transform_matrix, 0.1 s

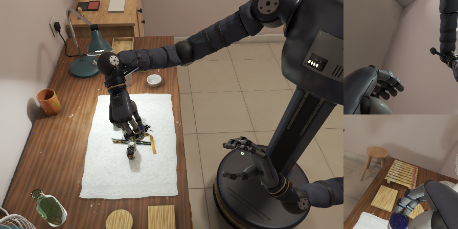R 556 -349 986, -18 36 -92, 74 66 11, 26, tips 15 26 124, 24 66 126, 6 67 125, -10 43 56, -22 42 51. L 497 -61 1044, 72 -67 18, 60 47 -65, 60, tips 15 -10 124, 21 -84 125, 4 -84 125, -12 -85 122, -27 -87 109. Camera 868 73 1653, -48 -44 -76, -67 74 0
right matrix: -0.644 0.744 -0.175 0.556 0.663 0.658 0.357 -0.349 0.381 0.114 -0.918 0.986; gripper: 0.026; thumb: 0.015 0.026 0.124; index: 0.024 0.066 0.126; middle: 0.006 0.067 0.125; ring: -0.010 0.043 0.056; little: -0.022 0.042 0.051
left matrix: -0.350 0.597 0.722 0.497 -0.576 0.471 -0.669 -0.061 -0.739 -0.650 0.179 1.044; gripper: 0.060; thumb: 0.015 -0.010 0.124; index: 0.021 -0.084 0.125; middle: 0.004 -0.084 0.125; ring: -0.012 -0.085 0.122; little: -0.027 -0.087 0.109

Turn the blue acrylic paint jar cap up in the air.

right matrix: -0.770 0.585 -0.254 0.542 0.506 0.803 0.316 -0.315 0.389 0.115 -0.914 0.993; gripper: 0.011; thumb: 0.017 0.042 0.120; index: 0.023 0.058 0.124; middle: 0.006 0.061 0.123; ring: -0.010 0.043 0.055
left matrix: -0.283 0.739 0.612 0.487 -0.427 0.474 -0.770 -0.068 -0.859 -0.479 0.181 1.034; thumb: 0.015 -0.009 0.124; index: 0.021 -0.085 0.126; little: -0.027 -0.087 0.110
